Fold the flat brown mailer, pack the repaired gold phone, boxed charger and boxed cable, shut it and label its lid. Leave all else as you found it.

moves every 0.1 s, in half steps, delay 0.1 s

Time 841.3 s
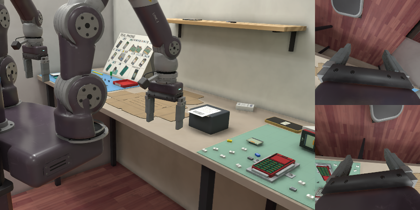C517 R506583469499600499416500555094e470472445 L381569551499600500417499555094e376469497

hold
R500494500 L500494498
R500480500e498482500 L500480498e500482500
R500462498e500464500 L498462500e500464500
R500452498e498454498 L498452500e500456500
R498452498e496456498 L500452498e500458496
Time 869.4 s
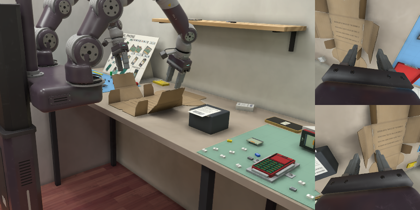C517 R514576572480596521429471564070e481472535 L458577646520595475450532580069e414475620

R440496492485434475500 L544502444518564491500
R440500492487432476500e453472516 L544502442518564491500e517502481
R442506494489432478500 L544504442518562489500
R446516496493430482500 L546512442518564489500
R450528498496428488500 L546522444516564489500
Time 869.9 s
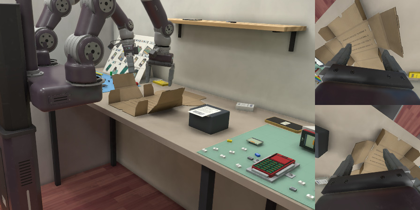C517 R499577571496600502401496509088e468466539 L471578631514597481507518598090e422476611

R452538502498428494500 L546536444514564490500
R454544504498428498500 L544550444512564490500
R456546504500430500500 L544562444510562488500
R460548503500438500500 L540570447508558488500
R476560501500464500500e503514516 L534574455506544492500e556546492
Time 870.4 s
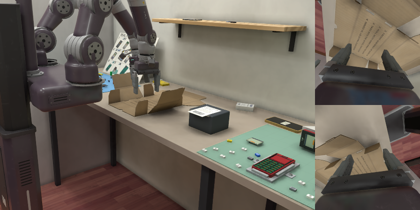C517 R487588572500600500417500444088e466471546 L484592616513598484564504577090e434485605

R490572498500488500500 L529574463504528494500
R500574502 L521570471
R504566504 L515562481500502498500
R502538500 L506546492
L500532498
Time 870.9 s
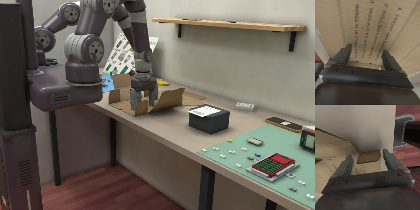C517 R486606572500600499424499436088e472484554 L490610608512598484577501563090e445498603

L498514498
R498498500 L496514498
hold
hold
hold
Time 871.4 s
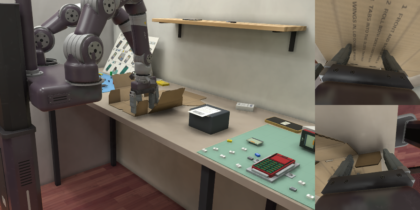C517 R485607572500600500423500436088e472484555 L491612608513598485577500564090e445498603

hold
R508490508500502500500 L496522498
R516482513 L496528498
R516478513 L496530498
R517478515
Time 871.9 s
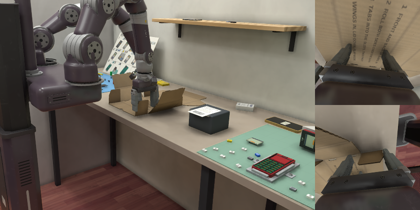C517 R487604573500600499423499437089e472482554 L491612608513598485577500564090e445499604

R521478519
R527474523
R531474527
R535476531
R541480535
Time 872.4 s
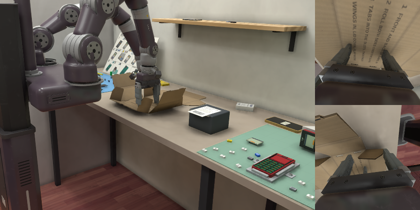C517 R492597578499600498423498437089e472480552 L491612609513598485577500564090e445499604

R543486537
R543494537
R543500537
R541508533
R537512529 L496526496
